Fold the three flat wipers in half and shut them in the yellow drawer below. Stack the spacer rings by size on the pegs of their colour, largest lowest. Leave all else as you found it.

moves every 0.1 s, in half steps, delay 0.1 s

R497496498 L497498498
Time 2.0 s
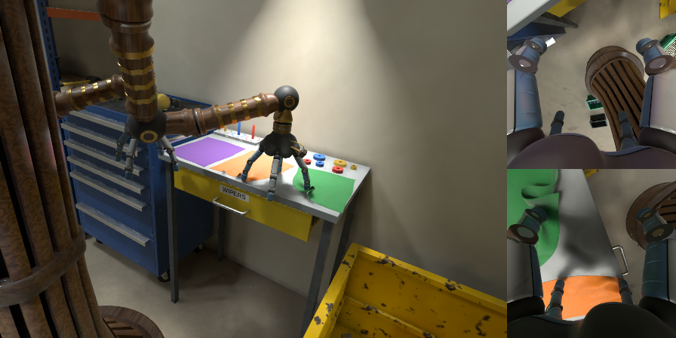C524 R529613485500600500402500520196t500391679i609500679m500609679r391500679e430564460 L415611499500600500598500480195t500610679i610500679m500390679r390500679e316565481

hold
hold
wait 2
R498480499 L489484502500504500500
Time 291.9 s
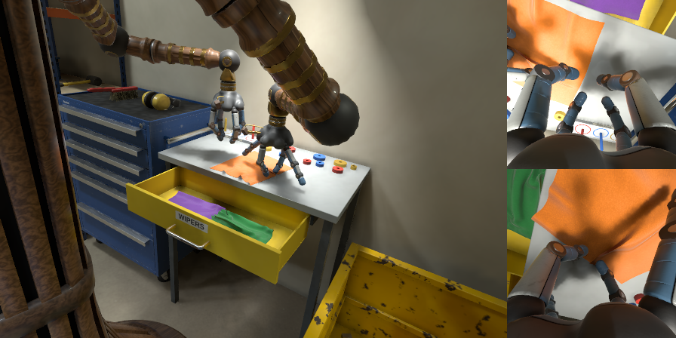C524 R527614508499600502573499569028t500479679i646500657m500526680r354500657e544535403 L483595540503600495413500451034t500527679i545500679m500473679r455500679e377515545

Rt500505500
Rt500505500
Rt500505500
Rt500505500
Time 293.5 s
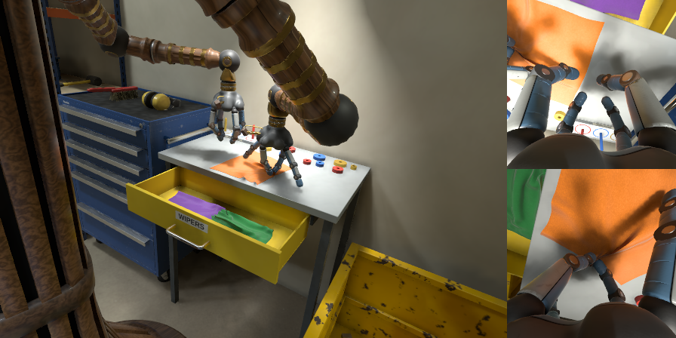C524 R527615508499600501572500569000t500499677i637500665m500519676r363500665e543536403 L483595540503600495413500451034t500527679i545500679m500473679r455500679e377515545

Ri492500505r508500505
R499502497t500521484i492500505r508500505
Ri492500505r508500505
Ri492500504r509500505
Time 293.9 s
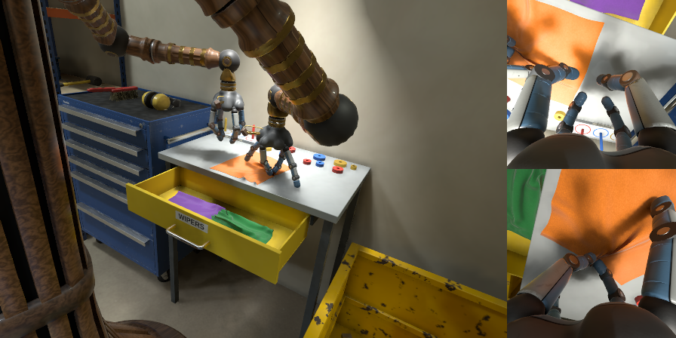C524 R526615508499600502573500569000t500499677i627500671m500519676r373500672e543536403 L483594540503600495413500451034t500527679i545500679m500473679r455500679e377515545

Ri494500503r508500504
Ri496500502
Ri495500502r504500502
Rr503500501
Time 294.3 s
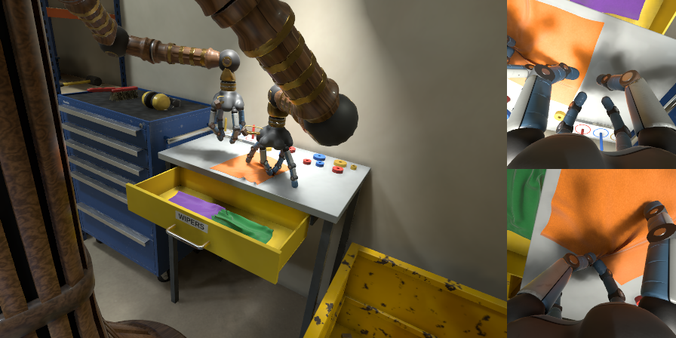C524 R526615508499600502573500569000t500499677i620500675m500519676r382500676e543536403 L483594540503600495413500451034t500527679i545500679m500473679r455500679e377515545

hold
hold
Ri499500500
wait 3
R499494497500498500500
R501486496502496501500
R502480497503494502500
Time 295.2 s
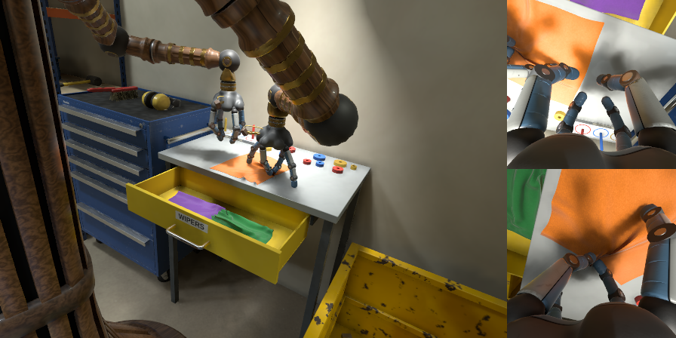C524 R526615508499600501572500569000t500499677i615500677m500519676r384500677e543536403 L483594540503600495413500451034t500527679i545500679m500473679r455500679e377515545

R502476497504492505500
R502480497506492506500
R501486498507494507500
R501490498508494510500
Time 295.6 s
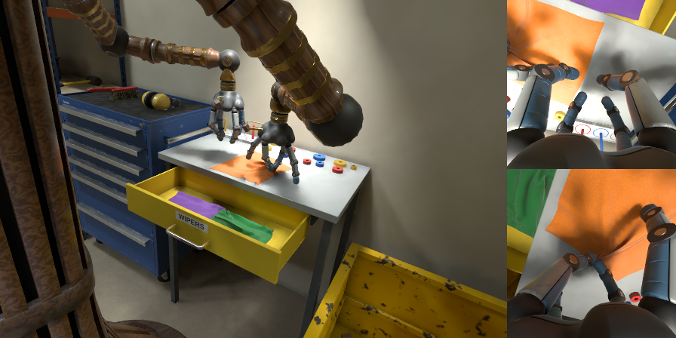C524 R527610508496600504568500573000t500499677i615500677m500519676r384500677e545535401 L483594540503600495413500451034t500527679i545500679m500473679r455500679e377515545

R504490498508494510500
R502490497508494510500
R501490498509496508500
R501492498507496507500
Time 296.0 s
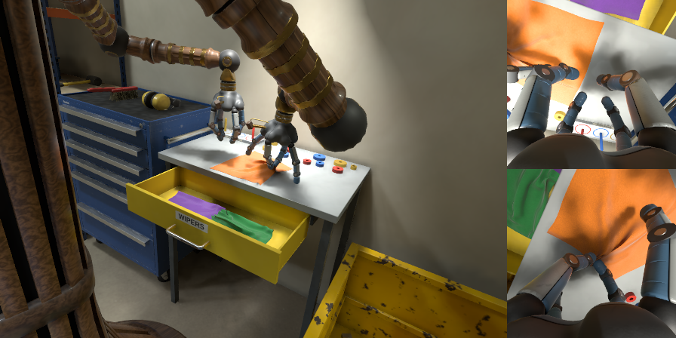C524 R527608508488599510565500576000t500499677i615500677m500519676r384500677e546537397 L483594540503600495413500451034t500527679i545500679m500473679r455500679e377515545

R502494497504496505500
R502496497
hold
hold
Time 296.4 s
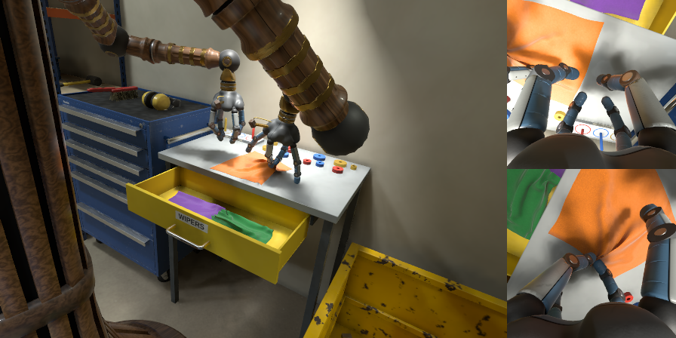C524 R527607508484598513563500578000t500499677i615500677m500519676r384500677e546537395 L483594540503600495413500451034t500527679i545500679m500473679r455500679e377515545

Ri495500501r504500501
R499498497i488500504r511500504
Ri485500505r515500505
Ri485500505r515500505
Ri485500504r515500504
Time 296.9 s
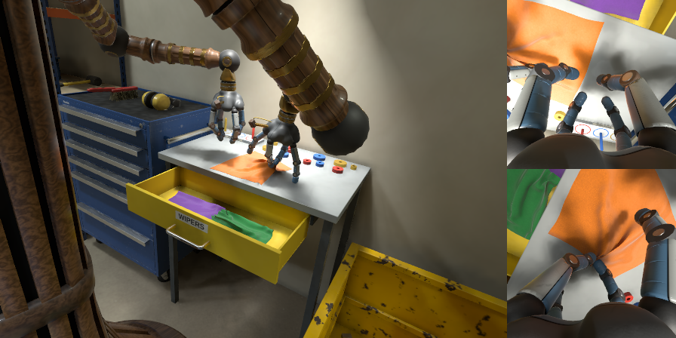C524 R527607508484598513563500578000t500499677i605500680m500519676r394500680e546537395 L483594540503600495413500451034t500527679i545500679m500473679r455500679e377515545

Ri485500503r516500503
Ri484500503r516500503
Ri484500502r516500502
Ri484500501r516500501
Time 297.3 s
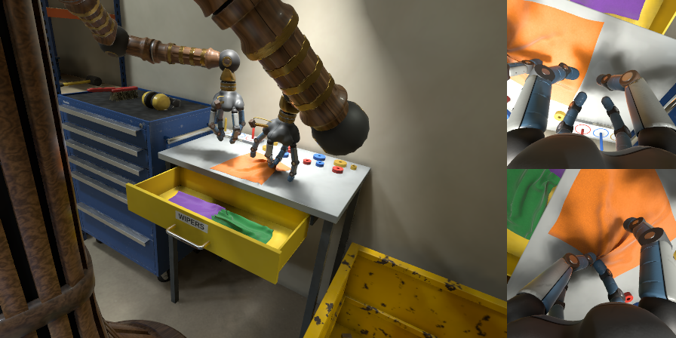C524 R527607508484598513563500578000t500499677i586500685m500519676r413500685e546537395 L483594540503600495413500451034t500527679i545500679m500473679r455500679e377515545

Ri484500501r516500501
Ri484500500r516500500
Ri486500499r515500499
Ri490500499 Lt500502500i542500504m500498500r458500505
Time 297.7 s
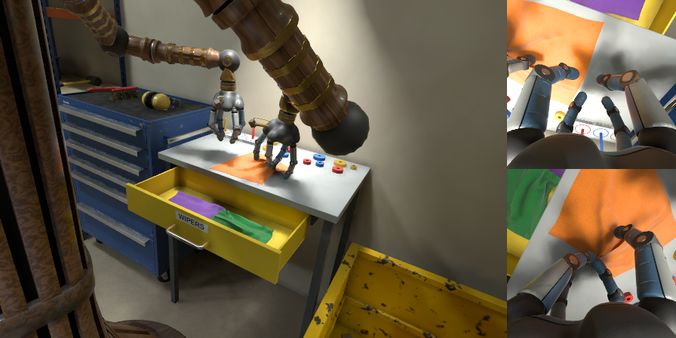C524 R527607508484598513563500578000t500498678i567500686m500517675r433500686e546537395 L483594540503600495413500451034t500527679i545500679m500473679r455500679e377515545

Ri493500498r508500498 L504502498i592500486r408500486
Ri494500498r506500498 L509506497t500502500i583500483
Ri495500498r505500498 L515510495502500501500r452500481
Ri495500498r505500498 L518514495i517500489r482500488
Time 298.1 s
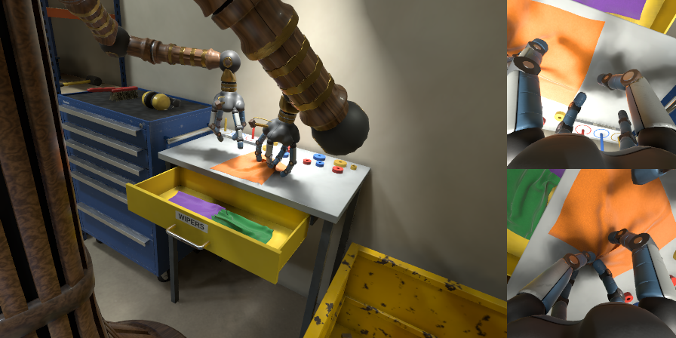C524 R527607508484598513563500578000t500498678i555500684m500517676r445500684e546537395 L484595540503600495413500451038t500529679i622500674m500471679r377500674e378516545

Ri495500498r505500498 L519516493502500501500i514500489r490500492
Ri495500498r505500498 L520514494503500502500r492500493
Ri496500498r505500498 L520514494
R499498497i496500498r504500498 L518516498503500499500r495500496
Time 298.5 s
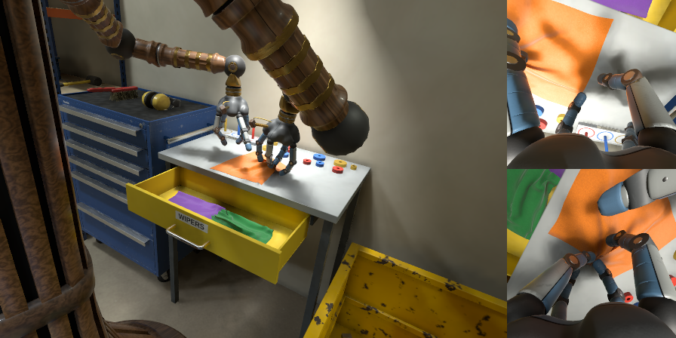C524 R527607508484598513563500578000t500498678i549500681m500517676r451500681e546537395 L488599540501600496413499451039t500529679i644500660m500471679r359500662e383517544

Ri497500498r503500498 L518516495503500499500r497500497
L513516494r495500496
L512518496r495500496
L512520496
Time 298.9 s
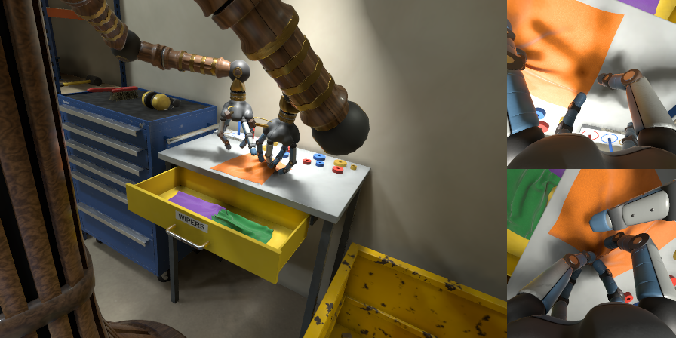C524 R527607508484598513563500578000t500498678i545500679m500517676r455500679e546537395 L492603539501600498413500451039t500529679i646500658m500471679r359500662e387518543

L509522497
L505522496e517504497
L505524496
L505522496
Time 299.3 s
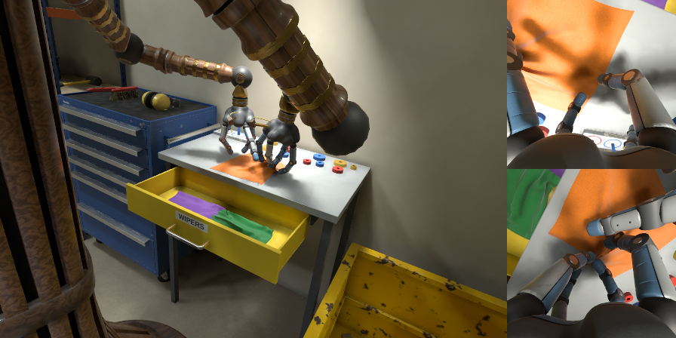C524 R527607508484598513563500578000t500498678i545500679m500517676r456500679e546537395 L494608539501600498413500451039t500529679i646500657m500471679r354500658e390520542

L503518495
L502512497
hold
hold
